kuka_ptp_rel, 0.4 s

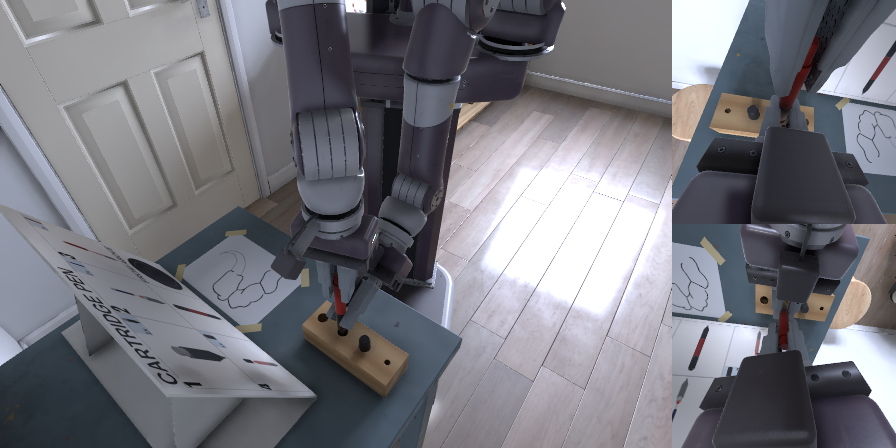R joints -23 46 27 66 0 41 -152, 503 1 149, 0 0 -100, 7 100 0, 15. L joints -23 41 71 65 0 -56 0, 500 2 79, 79 -34 -52, -40 -92 0, 15. Torso joints 792. Base. Camera 831 119 584, -70 -25 -67, -29 96 -5

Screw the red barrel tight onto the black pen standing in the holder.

R: PTP_REL {A1 -0.08, A2 0.33, A3 -0.31, A4 -0.27, A5 -0.10, A6 0.68, A7 42.48}
R: GRIP(9.3)
L: GRIP(8.7)
